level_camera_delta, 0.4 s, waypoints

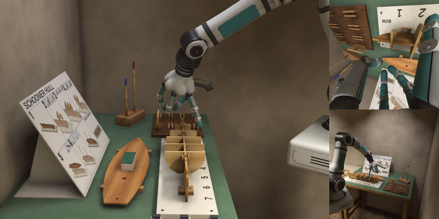R 24 360 1233, -25 90 36, -81 1 -59, 20, tips 0 -18 147, 113 -37 129, 11 14 147, -11 15 147, -108 -35 134. Base. Camera 517, 0 28 96, 100 -1 0

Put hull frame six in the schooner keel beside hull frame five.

R463502629502557501501t500500499i500500500m500500500r500500500l497499497
